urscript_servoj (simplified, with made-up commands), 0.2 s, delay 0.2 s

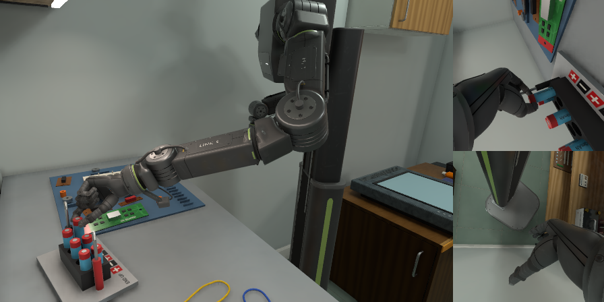R joints -58 10 -3 132 3 -72 -74, 86 -249 864, -5 -60 -80, 10 79 -60, 81, tips 13 -10 103, 18 89 104, 3 90 105, -11 90 102, -24 88 86. L joints 6 51 -26 84 -19 -21 8, 554 461 954, 54 67 -51, -78 63 -1, 7, tips 13 -26 104, 13 -53 105, 5 -38 52, -8 -36 47, -18 -35 43. Torso joints 901. Base. Camera 298 1018 1285, -6 -95 -31, -100 5 3
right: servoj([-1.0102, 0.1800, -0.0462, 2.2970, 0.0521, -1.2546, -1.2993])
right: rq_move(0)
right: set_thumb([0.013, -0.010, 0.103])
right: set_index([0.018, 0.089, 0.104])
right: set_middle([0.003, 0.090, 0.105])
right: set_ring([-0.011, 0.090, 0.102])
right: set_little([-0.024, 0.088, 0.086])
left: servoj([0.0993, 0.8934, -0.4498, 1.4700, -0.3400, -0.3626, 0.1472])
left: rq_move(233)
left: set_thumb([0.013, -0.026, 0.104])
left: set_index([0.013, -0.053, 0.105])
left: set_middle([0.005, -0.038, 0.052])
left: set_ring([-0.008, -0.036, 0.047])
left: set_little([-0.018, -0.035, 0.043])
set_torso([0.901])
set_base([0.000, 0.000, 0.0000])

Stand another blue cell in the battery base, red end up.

left: servoj([0.0975, 0.8778, -0.4431, 1.4522, -0.3557, -0.3512, 0.1479])
left: rq_move(219)
left: set_thumb([0.013, -0.023, 0.104])
left: set_index([0.013, -0.056, 0.105])
left: set_ring([-0.008, -0.036, 0.046])
set_base([0.000, 0.000, -0.0004])
